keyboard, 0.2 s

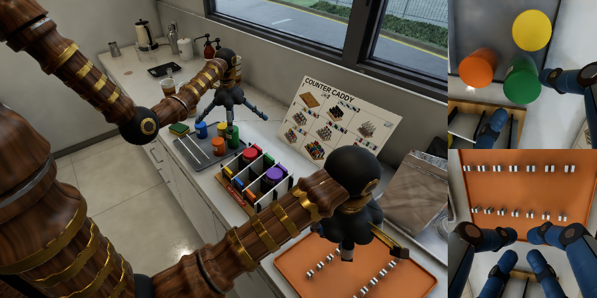R 232 585 333, 20 97 15, -96 16 23, 25, tips 0 -23 179, 22 0 178, 0 22 178, -23 0 178. L -26 647 923, 0 100 0, 4 0 100, 64, tips 0 42 179, 146 0 158, 0 -42 179, -146 0 157. Base. Camera 1641, -6 65 76, 100 9 0

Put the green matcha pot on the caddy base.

R> x1 L> f6 q1 z4 thumb 0 1 0 middle 0 -2 0
